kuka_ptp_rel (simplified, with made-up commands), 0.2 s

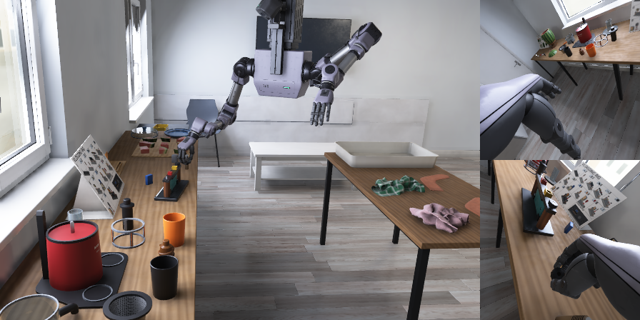R joints -20 23 112 2 -58 33, 381 -400 70, 1 0 -100, 94 -34 1, 18, tips 14 29 124, 22 62 126, 5 62 125, -11 40 60, -27 38 54. L joints -25 133 126 52 -26 87, 517 347 406, 0 0 -100, -100 0 0, 96, tips 15 12 123, 26 -105 124, 5 -106 125, -16 -106 122, -40 -102 103. Torso joints 774. Base. Camera 2310 773 743, -88 -39 -28, -41 91 3

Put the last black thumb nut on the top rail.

R: PTP_REL {A1 -0.51, A2 11.86, A3 2.01, A4 15.59, A5 3.23, A6 -8.88}
R: GRIP(3.0)
R: SET_thumb({thumb_x 0.9, thumb_y 4.5, thumb_z -2.0})
R: SET_index({index_x 0.0, index_y -2.1, index_z -1.1})
R: SET_middle({middle_x 0.0, middle_y -2.0, middle_z -1.1})
R: SET_ring({ring_x 0.0, ring_y 0.6, ring_z -1.4})
R: SET_little({little_x -0.1, little_y 0.6, little_z -1.3})
